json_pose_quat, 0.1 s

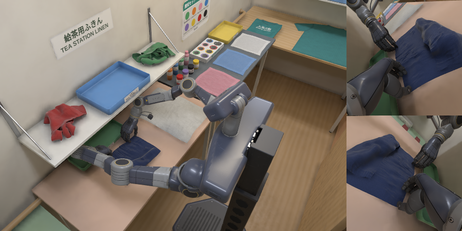R 609 -21 15, 0 0 -100, 9 100 0, 36, tips 15 21 124, 21 72 125, 4 72 125, -13 73 121, -27 75 109. L 631 190 15, 1 0 -100, 7 100 0, 36, tips 15 -21 124, 21 -71 125, 4 -73 125, -12 -73 122, -28 -75 109. Base. Camera -138 729 1279, 36 -59 -72, -85 -52 0
{"right": {"position": [0.609, -0.021, 0.015], "rotation": [0.002, 0.046, 0.999, 0.001], "gripper": 0.036, "thumb": [0.015, 0.021, 0.124], "index": [0.021, 0.072, 0.125], "middle": [0.004, 0.072, 0.125], "ring": [-0.013, 0.073, 0.121], "little": [-0.027, 0.075, 0.109]}, "left": {"position": [0.631, 0.190, 0.015], "rotation": [0.003, 0.035, 0.999, 0.000], "gripper": 0.036, "thumb": [0.015, -0.021, 0.124], "index": [0.021, -0.071, 0.125], "middle": [0.004, -0.073, 0.125], "ring": [-0.012, -0.073, 0.122], "little": [-0.028, -0.075, 0.109]}, "base": [0.000, 0.000, 0.000]}

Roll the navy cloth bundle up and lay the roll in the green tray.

{"right": {"position": [0.609, -0.021, 0.011], "rotation": [0.001, 0.045, 0.999, 0.001], "thumb": [0.015, 0.022, 0.124], "middle": [0.004, 0.072, 0.126], "ring": [-0.013, 0.072, 0.121]}, "left": {"position": [0.631, 0.190, 0.011], "rotation": [0.002, 0.035, 0.999, 0.000], "gripper": 0.037, "thumb": [0.016, -0.021, 0.124], "index": [0.021, -0.073, 0.125]}}
